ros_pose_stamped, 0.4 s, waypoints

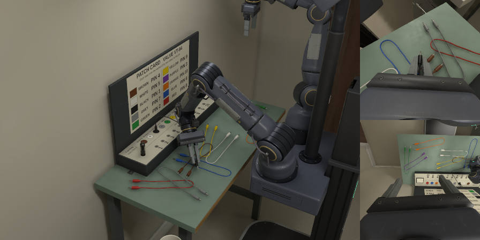R 394 -309 464, 0 0 -100, -10 100 0, 100. L 390 194 49, -50 46 -73, 67 74 1, 11. Base. Camera -248 1397 1110, 43 -73 -53, -86 -51 0
right_pose: {position: {x: 0.3938, y: -0.3085, z: 0.4641}, orientation: {x: 0.050, y: -0.999, z: -0.002, w: 0.000}}
right_gripper: {position: 0.1000}
left_pose: {position: {x: 0.3902, y: 0.1941, z: 0.0492}, orientation: {x: -0.334, y: -0.869, z: -0.135, w: 0.341}}
left_gripper: {position: 0.0108}
base: {forward: 0.0000, left: 0.0000, turn_left: 0.000}

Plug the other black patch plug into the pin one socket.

right_pose: {position: {x: 0.3936, y: -0.3081, z: 0.4642}, orientation: {x: 0.050, y: -0.999, z: -0.002, w: 0.000}}
left_pose: {position: {x: 0.4391, y: 0.1977, z: 0.0986}, orientation: {x: -0.296, y: -0.944, z: -0.047, w: 0.136}}
left_gripper: {position: 0.0000}
base: {forward: -0.0002, left: -0.0003, turn_left: 0.000}
